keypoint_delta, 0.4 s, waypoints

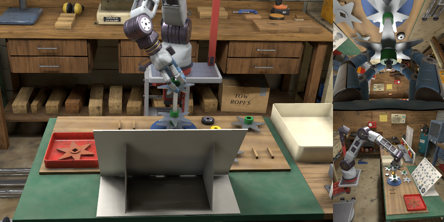R 66 624 1412, 59 81 4, -6 0 100, 59, tips 18 -37 146, 18 38 146, -18 15 142, -18 -15 142. Base. Camera 844, 1 47 89, 100 -3 0

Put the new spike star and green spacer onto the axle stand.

R500570501497501514499502485t500516497i500476495m500500499r500500499 B500500500
